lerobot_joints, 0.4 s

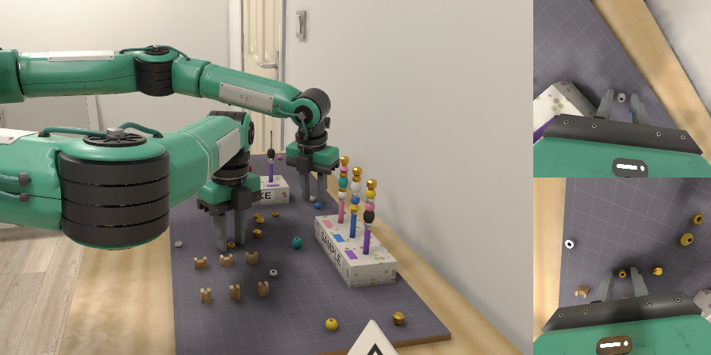R joints 88 27 -95 96 -92 84 129, 591 -79 29, 0 0 -100, 87 49 0, 32. L joints 91 7 -105 43 -86 79 -100, 806 100 30, 11 10 -99, 69 -73 0, 32. Torso joints 550. Base. Camera 497 -869 450, 19 92 -35, 98 -20 0
{"right_j1.pos": 88.3, "right_j2.pos": 27.2, "right_j3.pos": -95.2, "right_j4.pos": 95.9, "right_j5.pos": -92.3, "right_j6.pos": 84.1, "right_j7.pos": 129.3, "right_grip.pos": 29, "left_j1.pos": 91.5, "left_j2.pos": 6.6, "left_j3.pos": -105.3, "left_j4.pos": 43.4, "left_j5.pos": -86.4, "left_j6.pos": 79.0, "left_j7.pos": -99.6, "left_grip.pos": 29, "t1.pos": 550.3, "forward.pos": 0.0, "left.pos": 0.0, "turn_left.pos": 0.0}

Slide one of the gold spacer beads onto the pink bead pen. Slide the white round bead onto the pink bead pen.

{"right_j1.pos": 88.1, "right_j2.pos": 27.2, "right_j3.pos": -95.3, "right_j4.pos": 95.9, "right_j5.pos": -92.6, "right_j6.pos": 83.8, "right_j7.pos": 129.2, "right_grip.pos": 29, "left_j1.pos": 91.2, "left_j2.pos": 6.6, "left_j3.pos": -105.4, "left_j4.pos": 43.4, "left_j5.pos": -86.5, "left_j6.pos": 78.8, "left_j7.pos": -99.5, "left_grip.pos": 29, "t1.pos": 550.3, "forward.pos": 0.0, "left.pos": 0.0, "turn_left.pos": 0.0}
